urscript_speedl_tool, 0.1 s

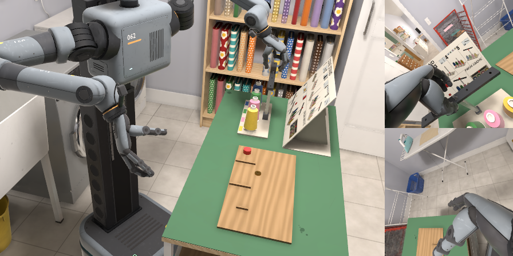R -73 623 840, 89 45 7, -27 64 -72, 96, tips 17 -13 122, 29 106 123, 6 107 125, -18 107 121. L 371 649 1506, 1 100 0, -97 1 25, 39, tips 16 -18 124, 26 -76 125, 6 -72 124, -13 -40 66. Base. Camera 916, 2 54 84, 100 -4 0

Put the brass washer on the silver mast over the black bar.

speedl(in_tool([0.000, 0.000, 0.000, 0.00, 0.00, 0.00]), a=5) # right
rq_move(0) # right
set_thumb([0.000, 0.000, 0.000]) # right
set_index([0.000, 0.000, 0.000]) # right
set_middle([0.000, 0.000, 0.000]) # right
set_ring([0.000, 0.000, 0.000]) # right
speedl(in_tool([0.000, 0.000, 0.000, 0.00, 0.00, 0.00]), a=5) # left
rq_move(98) # left
set_thumb([0.000, 0.105, -0.007]) # left
set_index([0.002, -0.111, -0.014]) # left
set_middle([0.000, 0.096, -0.207]) # left
set_ring([0.000, 0.000, 0.000]) # left
set_base([0.000, 0.000, 0.00])
